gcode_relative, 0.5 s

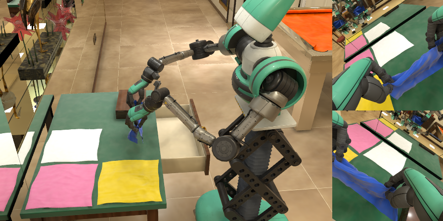R 536 -154 953, -3 18 -98, 99 13 -1, 0, tips 12 52 120, 23 57 126, 4 62 125, -13 53 122, -27 55 110. L 537 8 957, -3 -20 -98, -99 13 0, 2, tips 14 -39 122, 22 -50 125, 4 -61 122, -12 -48 120, -27 -49 109. Base. Camera 530 1249 1806, -8 -84 -53, -100 9 0

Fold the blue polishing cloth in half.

T2 G91 G1 X0.0 Y0.0 Z0.0 A0.0 B0.0 C0.0 S0.0
